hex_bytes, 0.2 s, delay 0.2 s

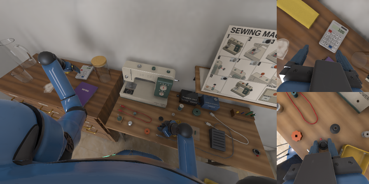R 160 734 232, -30 88 36, 77 0 64, 33. L -480 529 557, -10 87 49, 98 0 20, 94. Base. Camera 757, 0 81 59, 100 0 0

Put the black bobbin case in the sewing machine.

A167DB8506E5800A12AD0800800800800800800000800800800
